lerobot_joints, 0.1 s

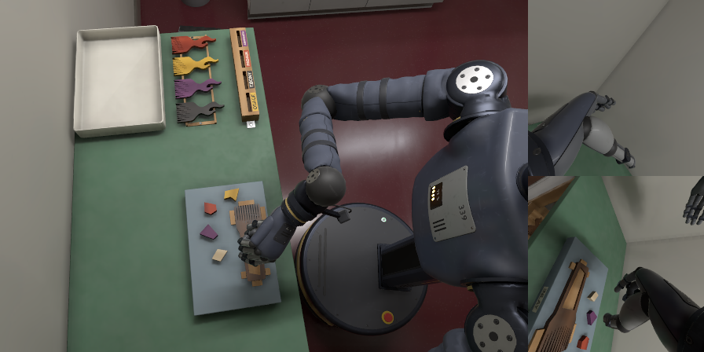R joints 57 11 -61 117 28 -84 -11, 492 78 138, 63 -11 -77, 18 98 1, 29, tips 15 16 125, 15 77 125, 6 43 74, -10 41 66, -22 39 59. L joints 28 31 9 143 7 -92 102, 505 339 350, 93 -30 -19, -32 -94 -8, 96, tips 15 12 123, 21 -106 124, 4 -106 125, -13 -107 122, -28 -104 102. Torso joints 635. Base. Camera 497 219 906, -3 -36 -93, -99 -8 7
{"right_j1.pos": 56.7, "right_j2.pos": 11.5, "right_j3.pos": -61.4, "right_j4.pos": 116.8, "right_j5.pos": 28.5, "right_j6.pos": -83.6, "right_j7.pos": -11.5, "right_grip.pos": 30, "right_thumb_x.pos": 15.2, "right_thumb_y.pos": 16.3, "right_thumb_z.pos": 124.7, "right_index_x.pos": 15.1, "right_index_y.pos": 76.9, "right_index_z.pos": 125.5, "right_middle_x.pos": 6.3, "right_middle_y.pos": 43.4, "right_middle_z.pos": 74.3, "right_ring_x.pos": -9.8, "right_ring_y.pos": 40.6, "right_ring_z.pos": 65.9, "right_little_x.pos": -21.6, "right_little_y.pos": 39.5, "right_little_z.pos": 59.4, "left_j1.pos": 27.7, "left_j2.pos": 31.4, "left_j3.pos": 9.1, "left_j4.pos": 143.5, "left_j5.pos": 6.9, "left_j6.pos": -92.2, "left_j7.pos": 102.0, "left_grip.pos": 100, "left_thumb_x.pos": 15.0, "left_thumb_y.pos": 12.0, "left_thumb_z.pos": 123.1, "left_index_x.pos": 21.1, "left_index_y.pos": -105.6, "left_index_z.pos": 124.2, "left_middle_x.pos": 4.0, "left_middle_y.pos": -106.2, "left_middle_z.pos": 125.3, "left_ring_x.pos": -12.6, "left_ring_y.pos": -106.9, "left_ring_z.pos": 121.5, "left_little_x.pos": -28.2, "left_little_y.pos": -104.4, "left_little_z.pos": 102.2, "t1.pos": 635.1, "forward.pos": 0.0, "left.pos": 0.0, "turn_left.pos": 0.0}

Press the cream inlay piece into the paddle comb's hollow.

{"right_j1.pos": 56.8, "right_j2.pos": 11.3, "right_j3.pos": -61.3, "right_j4.pos": 117.4, "right_j5.pos": 28.5, "right_j6.pos": -84.5, "right_j7.pos": -11.1, "right_grip.pos": 30, "right_thumb_x.pos": 15.4, "right_thumb_y.pos": 15.8, "right_thumb_z.pos": 124.8, "right_index_x.pos": 15.6, "right_index_y.pos": 77.4, "right_index_z.pos": 125.2, "right_middle_x.pos": 6.5, "right_middle_y.pos": 43.5, "right_middle_z.pos": 74.5, "right_ring_x.pos": -9.9, "right_ring_y.pos": 40.6, "right_ring_z.pos": 66.0, "right_little_x.pos": -21.4, "right_little_y.pos": 39.5, "right_little_z.pos": 59.5, "left_j1.pos": 27.7, "left_j2.pos": 31.5, "left_j3.pos": 9.7, "left_j4.pos": 144.3, "left_j5.pos": 7.4, "left_j6.pos": -92.9, "left_j7.pos": 101.9, "left_grip.pos": 100, "left_thumb_x.pos": 15.0, "left_thumb_y.pos": 12.0, "left_thumb_z.pos": 123.1, "left_index_x.pos": 21.1, "left_index_y.pos": -105.6, "left_index_z.pos": 124.2, "left_middle_x.pos": 4.0, "left_middle_y.pos": -106.2, "left_middle_z.pos": 125.3, "left_ring_x.pos": -12.6, "left_ring_y.pos": -106.9, "left_ring_z.pos": 121.5, "left_little_x.pos": -28.2, "left_little_y.pos": -104.3, "left_little_z.pos": 102.2, "t1.pos": 635.0, "forward.pos": 29.1, "left.pos": 0.7, "turn_left.pos": 3.2}
